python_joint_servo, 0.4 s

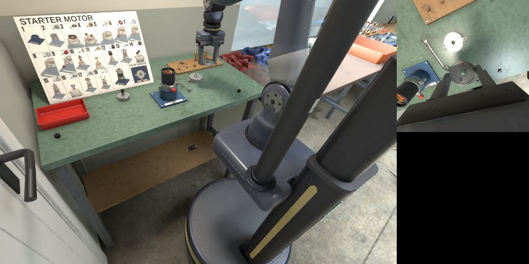R joints -2 23 93 0 63 5, 463 17 981, 0 0 -100, -5 -100 0, 62. Torso joints 481. Base. Camera -227 519 1353, 59 -43 -69, -51 -85 9
arm.servo_j([-0.040, 0.409, 1.628, 0.001, 1.108, 0.087])
arm.gripper.move(0.062)
torso.move(0.481)
base.move(0.000, 0.000, 0.000)

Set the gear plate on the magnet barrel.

arm.servo_j([-0.290, 0.366, 1.531, 0.002, 1.242, -0.065])
arm.gripper.move(0.056)
